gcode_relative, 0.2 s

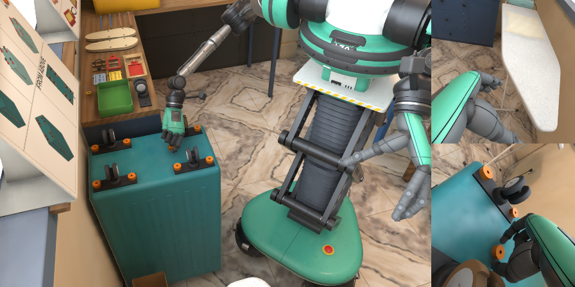R 329 -445 727, 27 -22 -94, 61 79 -1, 19, tips 15 24 124, 17 71 125, 6 45 62, -10 43 56, -22 42 51. L 483 211 1109, 59 -40 -70, -36 -91 21, 96, tips 15 12 123, 21 -106 124, 4 -106 125, -13 -107 122, -28 -104 102. Base. Camera 944 232 1568, -58 -45 -68, -60 80 -2

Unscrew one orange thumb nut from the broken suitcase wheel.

T1 G91 G1 X1.0 Y0.3 Z16.2 A1.2 B0.2 C-1.5 S19.4
T1 M100 (index) -1.1 -1.4 -0.1
T1 M100 (middle) 0.0 -0.3 2.2
T1 M100 (ring) 0.2 -1.3 2.3
T1 M100 (little) -0.4 -1.0 2.0
